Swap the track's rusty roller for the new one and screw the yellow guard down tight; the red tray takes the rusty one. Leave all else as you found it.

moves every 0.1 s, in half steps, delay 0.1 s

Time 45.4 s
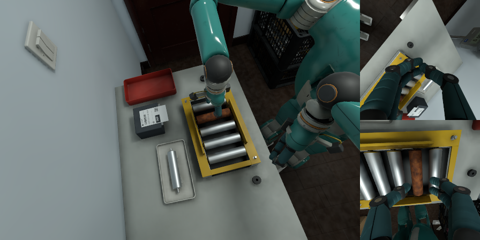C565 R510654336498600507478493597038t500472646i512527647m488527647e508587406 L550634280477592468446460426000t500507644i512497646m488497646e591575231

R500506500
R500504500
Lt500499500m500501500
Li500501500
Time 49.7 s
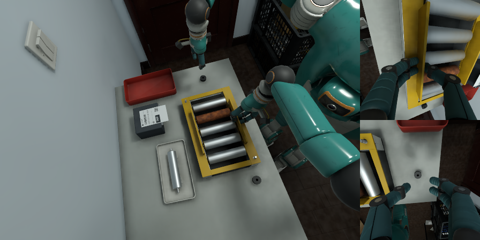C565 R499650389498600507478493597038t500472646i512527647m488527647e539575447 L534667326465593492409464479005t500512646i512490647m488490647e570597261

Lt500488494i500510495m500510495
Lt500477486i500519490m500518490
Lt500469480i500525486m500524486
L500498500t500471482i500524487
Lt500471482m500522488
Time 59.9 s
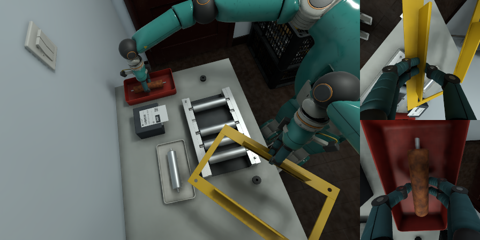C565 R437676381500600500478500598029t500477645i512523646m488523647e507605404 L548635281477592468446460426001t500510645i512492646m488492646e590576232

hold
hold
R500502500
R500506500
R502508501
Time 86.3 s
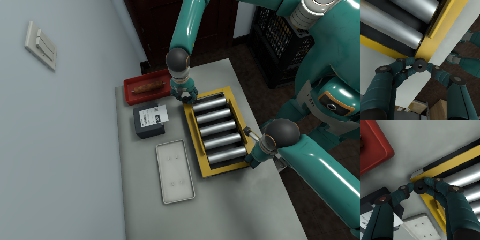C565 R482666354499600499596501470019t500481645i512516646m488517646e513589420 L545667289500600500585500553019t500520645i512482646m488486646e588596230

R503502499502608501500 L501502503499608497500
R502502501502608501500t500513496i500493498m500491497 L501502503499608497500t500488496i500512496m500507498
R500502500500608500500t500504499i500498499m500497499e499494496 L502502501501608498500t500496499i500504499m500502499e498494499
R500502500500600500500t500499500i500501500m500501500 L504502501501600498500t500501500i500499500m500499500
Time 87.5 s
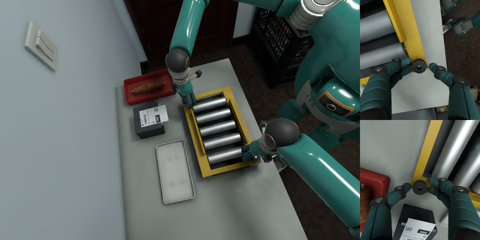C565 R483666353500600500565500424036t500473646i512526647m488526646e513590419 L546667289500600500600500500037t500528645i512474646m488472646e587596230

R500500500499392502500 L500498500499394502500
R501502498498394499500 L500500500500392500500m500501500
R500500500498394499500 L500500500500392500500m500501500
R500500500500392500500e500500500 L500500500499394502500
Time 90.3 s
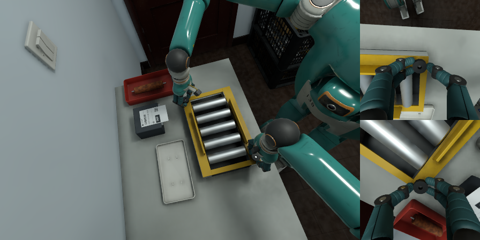C565 R483666353500600500440500420021t500480645i512519647m488519646e513592420 L545667289500600500521500402022t500521646i512482647m488482647e588596230

Rm500488496 Lm500512496
R500498500500524500500 L500500500500524500500t500484494i500512496m500512496
R500498500500568500500i500489496e499490496 L500500500500566500500
R500500500502596501500 L502500501500596500500
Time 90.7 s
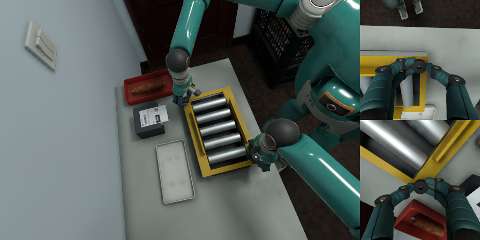C565 R483666353500600500434500424019t500482645i512517646m488518646e513592420 L545667289500600500514500401019t500519645i512482646m488482646e588596230

R498500499502606501500 L501500503500606500500
R499498502500608500500 L501500503501608498500
R499498502500608500500 L502500501499608497500
R499500502502606501500 L502500501498606499500e500494500
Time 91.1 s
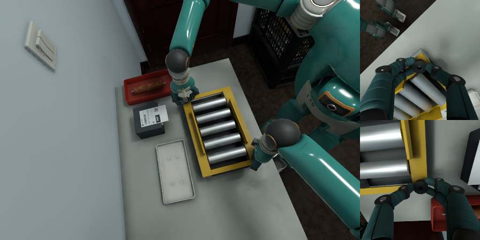C565 R483666353500600500400500491019t500482645i512517646m488518646e513592420 L545667289500600500442500419019t500519645i512483646m488482646e588596230

R499500502502606501500 L504500501500608500500
R499498504502608501500 L504500501501608498500
R499498504502608501500e500494500 L504500501499608497500
R499500504502608501500 L504500501499606497500
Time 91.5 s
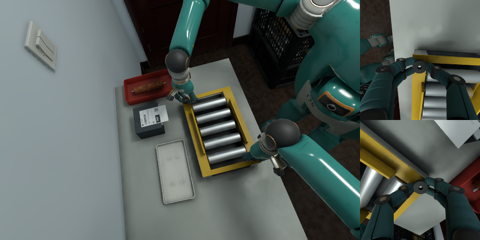C565 R483666353500600500424500566019t500481645i512517646m488518646e512592419 L545667289499600500401499486019t500519645i512483646m488483646e588596230

R501498504502608501500 L504500499501606498500e503496499
R501498504500608500500 L504500499500608500500
R501500504502608501500 L504500499500608500500
R502500505502606501500 L504500499499606497500
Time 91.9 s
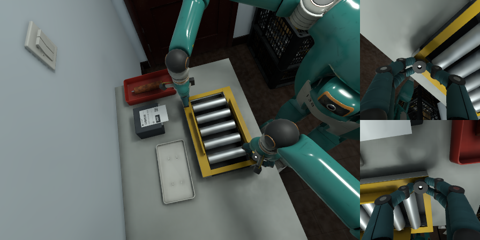C565 R482666353500600499495501600019t500481645i512517646m488518646e513591419 L545667289499600501421499562019t500519645i512483646m488483646e588596230

R502500505503606499500 L505500498499606497500
R502498505503608499500e500494500 L505500498498608499500
R503498503502608501500 L503500497498608499500e500494500
R503500503502608501500 L503500497499608497500
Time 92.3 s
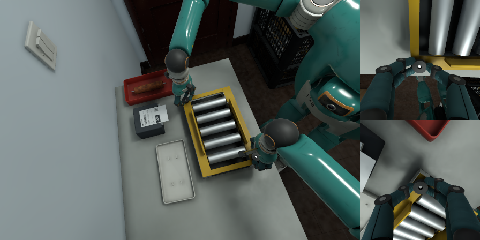C565 R482666353500600499569500572019t500481645i512517646m488518646e512591419 L545667290500600501490499600019t500519645i512483646m488483646e587596230

R503500503501608498500 L503500497499606497500
R503500503501606498500 L503500497500606500500
R504500501502606501500 L503500497500608500500
R504498501502608501500 L501500496498608499500
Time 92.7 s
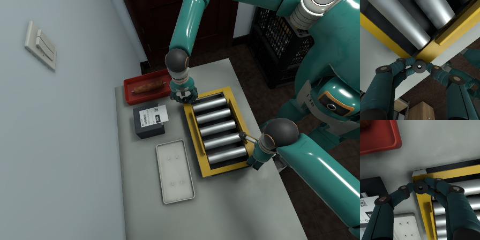C565 R482666353500600499600500500019t500481645i512517646m488518646e513590419 L545667290500600501565500576019t500519645i512483646m488483646e587596230

R504498501503608499500e500496500 L501500496498606499500
R504500501501606498500 L501500496498606499500e500494500
R504500501500606500500 L501500496500606500500
R502498501502608501500t500508497i500495498m500494498 L501500498498606499500t500492497i500506498m500506498
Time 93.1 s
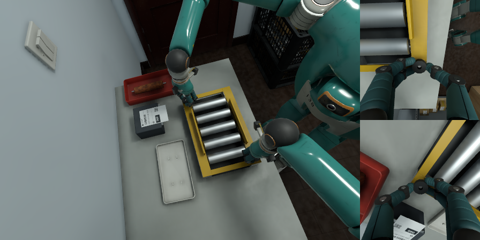C565 R482666353499600500569500428019t500481645i512517646m488518646e513590419 L545667290500600500600500505019t500519645i512483646m488483646e587596230

R503498499503608499500t500499500i500499500m500499500 L501500498498608499500t500501500i500501500m500501500
R503500499500582500500t500498500i500501500m500501500 L499500497501584498500t500502500i500499500m500499500
R502500501500540500500t500497500i500503500m500503500 L501500498501540498500t500503500i500497500m500497500
R502500501500486500500t500497500i500504500m500504500e499492496 L500500500500486500500t500503500i500496500m500496500
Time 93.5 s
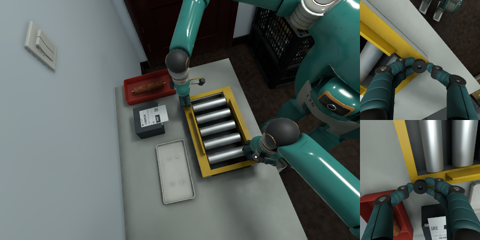C565 R483666353499600500503500400022t500479645i512518646m488519646e513590419 L545667289500600500577500437022t500521646i512481647m488482647e587596230

R500500500500434500500t500494500i500508500m500507500 L500500500499434502500t500506500i500493500m500492500
R500498500498404499500m500507500 L500500500499402502500i500493500m500493500
R500500500498394499500m500505500 L502500501500394500500i500496500e498496499
R500500500498392499500m500502500 L500500500500394500500m500498500
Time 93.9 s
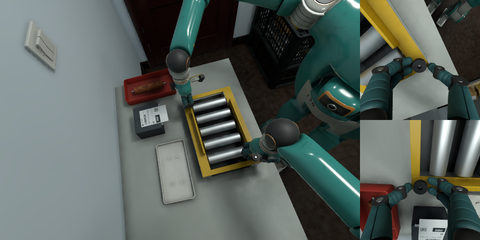C565 R483666353500600500540500408033t500474645i512524646m488525646e513589419 L545667289500600500596500471033t500526646i512475647m488476647e588596230

R500500500500392500500 L500500500500394500500
R500498500500394500500e501494498 L500498500500392500500
R500502500500394500500 L500500500500392500500
R498500499498394499500 L500500500499394502500
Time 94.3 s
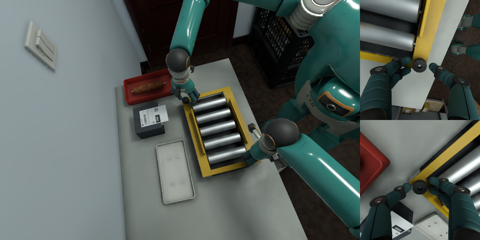C565 R483666354500600500594500465037t500473645i512526646m488527646e513590419 L546667289501600500587499549037t500527646i512474647m488474647e587596230

R500502500498392499500 L500502500499394502500
R500498500500392500500 L500500500499392502500
R500500500500394500500 L500500500500392500500e501496498
R500500500498394499500 L500500500502394501500
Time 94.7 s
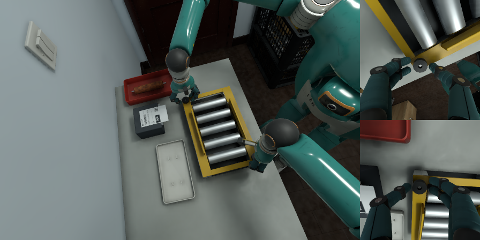C565 R483666353500600500590500544037t500473645i512526646m488527646e513590419 L546667289500600500525500597037t500527646i512474647m488474647e588596230

R499500502498392499500e500496500 L500500500499394502500
R500500500500392500500 L500500500499394502500
R500500500500394500500 L500500500500394500500
R500498500498394499500 L500498500500392500500
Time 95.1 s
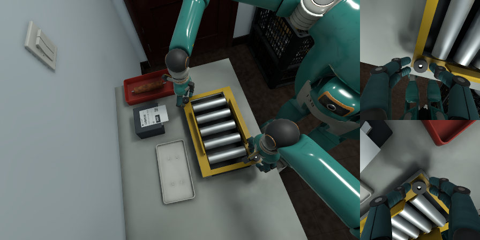C565 R483666354500600500530500595037t500473645i512526646m488527646e513590419 L546667289500600500448500585037t500527646i512474647m488474647e588596230

R500500500498394499500 L500500500500392500500e499494502
R500500500498392499500 L500500500499394502500
R500500500498392499500 L498500499499394502500
R500502500500394500500e500500500 L500500500500392500500
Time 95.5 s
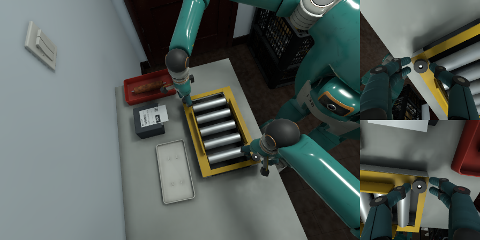C565 R483666354500600500452500588037t500473645i512526646m488527646e513591420 L546667289500600500402500521037t500527646i512474647m488474647e588596230

R500500500500394500500 L500500500500392500500
R501498498498392499500 L500500500500394500500
R500500500498392499500 L500500500500394500500
R500500500498394499500t500505500i500496500m500495500e500498500 L500500500499392502500t500495500i500505500m500505500
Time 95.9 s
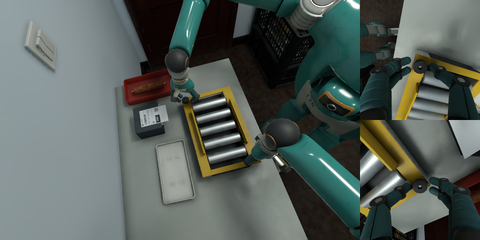C565 R483666353500600500403500526037t500473645i512526646m488527646e512592419 L546667289500600500417500444037t500527646i512474647m488474647e588596230

R500500500500394500500 L500500500499392502500
R500500500500394500500i500496500 L500500500502394501500t500495500i500505500m500505500e500496500
R500502500498392499500t500505500i500496500m500495500 L500500500502394501500t500495500i500505500m500505500
R500500500498416499500t500505500i500496500m500495500 L500500500500416500500t500495500i500505500m500505500
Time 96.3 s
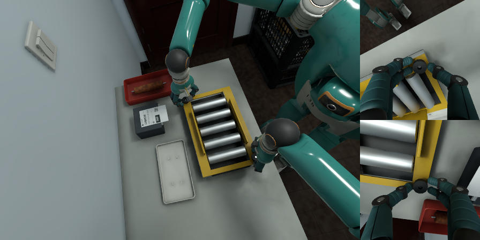C565 R483666353500600501414500448029t500477645i512523646m488523646e512592419 L546667289500600500484500401028t500523646i512478647m488478647e588596230

R500500500500460500500i500496500 L500500500500460500500t500495500i500505500m500505500
R500500500t500499500i500496500m500500501 L500500500500490500500t500500499i500501500m500506500
Rt500499500i500496500m500501500 Lt500495498i500503499m500503499
Ri500499500 Lt500489496i500508497m500507497
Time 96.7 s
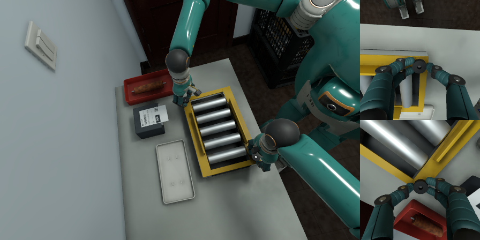C565 R483666353500600500440500420023t500480646i512519646m488520647e512592420 L545667289500600500522500402022t500521646i512481647m488481647e588596230

R500500500500524500500t500508498i500496499m500494498 L500500500500524500500t500484495i500511496m500510496
R500500500500568500500t500513496i500493497m500490497e500496500 L500500500500568500500t500488496i500509497m500508497
R499500502500596500500t500509497i500495498m500493498 L500500500500598500500m500508497
R500500500502606501500t500509497i500494498m500493498 L501500503500606500500t500489496
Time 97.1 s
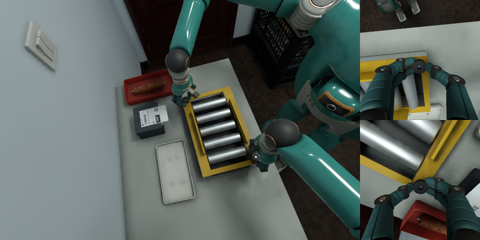C565 R483666353500600500423500436021t500481645i512518646m488519646e512592420 L545667289500600500498500400020t500519645i512482646m488482647e588597230

R499500502502608501500t500510496i500493498m500492498 L501500503498606499500t500487495i500510497m500510497
R499500502502608501500t500511496e501492498 L502500501499608497500t500485494i500511496m500511496e499492502
R499500502502606501500t500512495i500492497m500491497 L502500501501608498500t500484494i500512496m500512496
R499500502502606501500t500513495i500491497m500490497 L502500501501606498500
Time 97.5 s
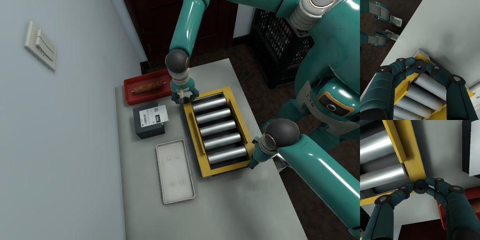C565 R483666353500600500401500511020t500481645i512518646m488518646e512592419 L545667289500600500427499432019t500519645i512483646m488482646e587596230

R499500502500608500500t500515494i500489496m500489496 L504500501500606500500i500511496
R499500504500608500500t500516493 L504500501500608500500
R501500504502608501500 L504500501498608499500
R501500504502608501500e501490498 L504500499499608497500
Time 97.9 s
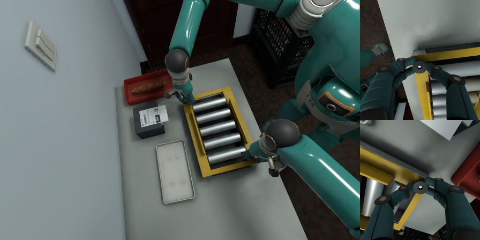C565 R483666353501600499439501579019t500481645i512517646m488517646e512592419 L545667289499600501400499506019t500519645i512483646m488483646e588596230

R501500504502608501500 L504500499499608497500
R501498504502608501500 L504500499501606498500
R501500504502606501500 L504500499501606498500e501494498
R503500503502606501500 L504500499498608499500
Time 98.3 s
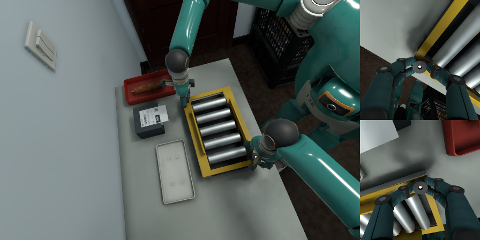C565 R482667353500600499516501599019t500481645i512517646m488517646e513591419 L545667289500600501435499576019t500519646i512483646m488483646e588597230

R503498503503608499500 L505500498498608499500
R503498503501608498500 L503500497499606497500
R503500503502608501500 L503500497499606497500
R503500503502606501500e501492498 L503500497500608500500
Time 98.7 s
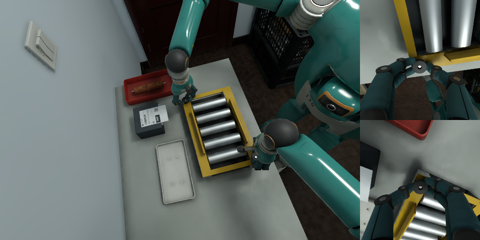C565 R482667353500600499582501557019t500481645i512517646m488517646e513591419 L545667290500600501510499599019t500519646i512483646m488483646e587596230

R503498503503606499500 L503500497500608500500
R504498501501608498500 L503500497498606499500
R504500501500608500500 L501500496498606499500
R504500501502608501500 L501500496498608499500
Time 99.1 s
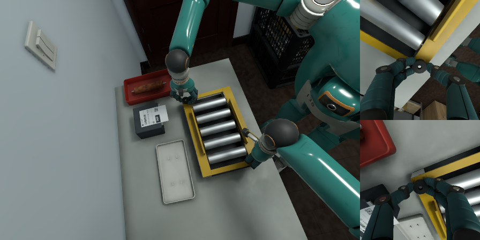C565 R482667353500600500598500480019t500481645i512517646m488517646e513590419 L545667290500600500579500561019t500519645i512483646m488483646e587596230

R504498501503608499500 L501500496498608499500
R502498501501606498500e499490496 L501500496500606500500
R502500501500606500500t500508497i500495498m500494498 L501500498501606498500t500491497i500506498m500506498
R503498499502608501500t500499500i500499500m500499500 L501500498498608499500t500501500i500501500m500501500e497492501
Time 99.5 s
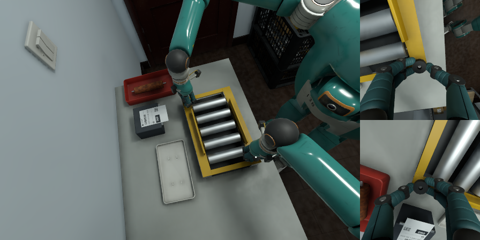C565 R482667353500600500553500415019t500481645i512517646m488518646e513590419 L546667290500600500599500485019t500519645i512483646m488483646e588596230

R503498499502584501500t500498500i500501500m500501500 L501500498498584499500t500502500i500499500m500499500
R502500501500540500500t500497500i500502500m500502500 L501500498500540500500t500503500i500498500m500498500
R500500500500486500500t500497500i500504500m500504500 L500500500500486500500t500504500i500497500m500496500
R500500500500434500500t500494500i500508500m500507500 L500500500500434500500t500507500i500493500m500492500
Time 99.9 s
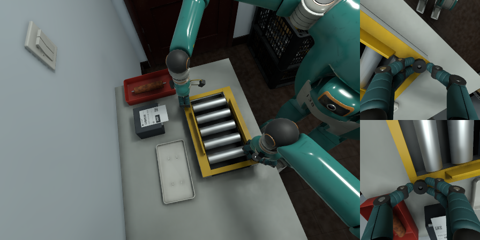C565 R483667353500600500498500400023t500479645i512518646m488520647e513589419 L545667289500600500574500433023t500521646i512481647m488481647e587595230

R500500500498402499500i500508500m500508500 L500500500500402500500t500505500i500492500m500492500
R500500500498394499500i500505500m500505500 L500500500500394500500i500494500m500495500
R500500500498394499500m500502500e500500500 L500500500499394502500i500498500
R500500500500392500500 L500500500499392502500e500494500
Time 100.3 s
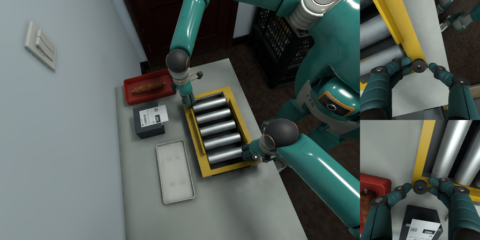C565 R483667353499600500557500418036t500473645i512526646m488527647e513590419 L546667289501600500599499490036t500527646i512474647m488474647e587596230

R500498500500394500500 L500500500500392500500
R500500500498394499500 L500498500500394500500
R500502500498392499500 L500500500499394502500
R500500500500392500500e500500500 L500500500499394502500
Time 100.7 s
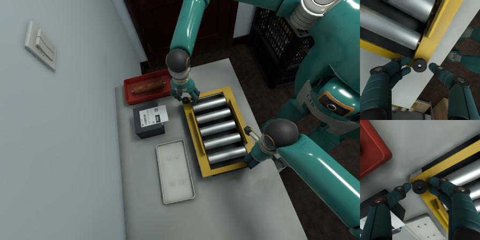C565 R483667353500600500599500485037t500473645i512526646m488527647e513590419 L546667289501600500576499565037t500527646i512473647m488473647e587596231

R500498500500394500500 L500500500502392501500
R500500500498394499500 L500500500502392501500
R500500500498392499500 L500500500499394502500e500496500
R500500500500392500500 L500500500497394501500
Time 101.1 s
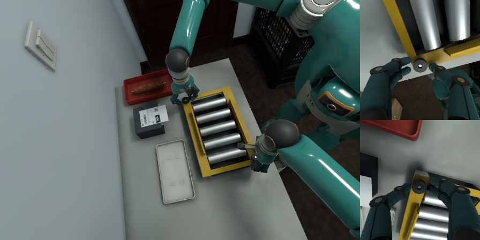C565 R483667353500600499579500561037t500473645i512526646m488527647e513591420 L546667289500600501505499600037t500527646i512473647m488473647e588597230

R500500500500394500500e500498500 L500500500500392500500
R500500500498394499500 L500500500502392501500
R500500500498392499500 L500500500500394500500
R500500500498394499500 L500500500500394500500
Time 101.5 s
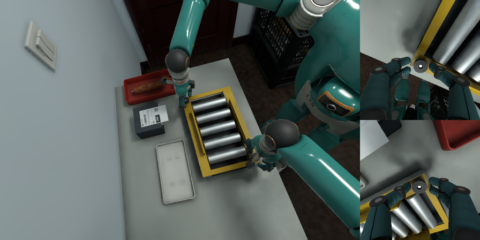C565 R483666353500600500511500599037t500473645i512526646m488527647e513591419 L546667289500600501431499573037t500527646i512473647m488473647e588596230

R500500500498394499500e501496498 L500500500499392502500e499494502
R500500500500392500500 L500500500499392502500
R500498500497392501500 L500500500500394500500
R500502500498394499500 L500500500500394500500
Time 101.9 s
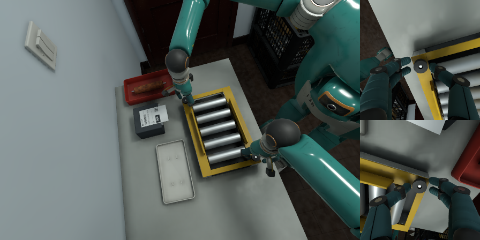C565 R483666353500600500435500576037t500473645i512526646m488527647e513591419 L546667289499600500400499500037t500527646i512473647m488473647e588596230

R498500499500394500500 L500498500500392500500
R500500500500392500500 L500500500500394500500
R500500500498392499500t500504500i500496500m500495500e500496500 L500502500500394500500t500495500i500505500m500506500e499496502
R500500500498394499500 L500500500499392502500
